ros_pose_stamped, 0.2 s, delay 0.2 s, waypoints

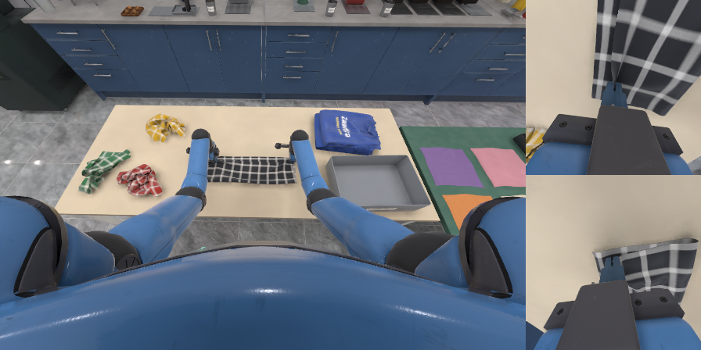R 619 -158 27, 11 0 -99, -99 2 -11, 2. L 623 270 29, 11 0 -99, -99 2 -11, 3. Base. Head 0 62. Camera 96 0 850, 47 0 -88, 0 -100 0
right_pose: {position: {x: 0.6186, y: -0.1579, z: 0.0274}, orientation: {x: -0.699, y: 0.713, z: -0.037, w: 0.038}}
right_gripper: {position: 0.0020}
left_pose: {position: {x: 0.6233, y: 0.2699, z: 0.0286}, orientation: {x: -0.700, y: 0.712, z: -0.039, w: 0.037}}
left_gripper: {position: 0.0027}
base: {forward: 0.0000, left: 0.0000, turn_left: 0.000}
head: {pan: 0.002, tilt: 1.083}

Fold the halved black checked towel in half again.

right_pose: {position: {x: 0.6209, y: -0.1586, z: 0.0238}, orientation: {x: -0.699, y: 0.713, z: -0.038, w: 0.039}}
right_gripper: {position: 0.0040}
left_pose: {position: {x: 0.6249, y: 0.2700, z: 0.0250}, orientation: {x: -0.700, y: 0.712, z: -0.040, w: 0.039}}
left_gripper: {position: 0.0038}
base: {forward: -0.0004, left: 0.0006, turn_left: 0.000}
